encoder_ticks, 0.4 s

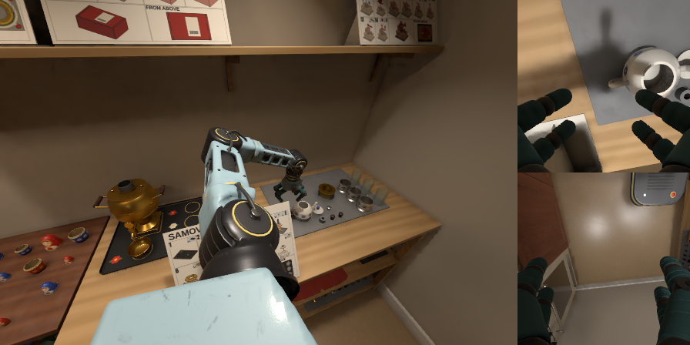R joints 25 128 -16 103 -54 94 90, 333 -477 1267, 0 0 -100, 0 100 0, 112, tips 19 -66 131, 19 66 131, -19 66 131, -19 -66 131. L joints 63 99 -89 88 -91 63 -17, 326 625 952, 1 11 -99, 99 -13 0, 59, tips 19 37 120, 19 -38 120, -19 -37 120, -19 38 120. Torso joints 801. Base. Head 78 36. Camera 72 87 1517, 17 79 -59, 98 -21 0
2328,3502,1866,3214,1436,3122,3077,112,19,-66,131,19,66,131,-19,66,131,-19,-66,131,2769,3177,1038,3045,1010,2766,1850,59,19,37,120,19,-38,120,-19,-37,120,-19,38,120,801,0,0,2048,2936,2456

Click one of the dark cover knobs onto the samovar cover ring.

2346,3506,1855,3223,1437,3124,3076,112,19,-66,131,19,66,131,-19,66,131,-19,-66,131,2769,3187,1037,3054,1012,2762,1849,59,19,37,120,19,-37,120,-19,-37,120,-19,37,120,801,61,-1,2018,2935,2456
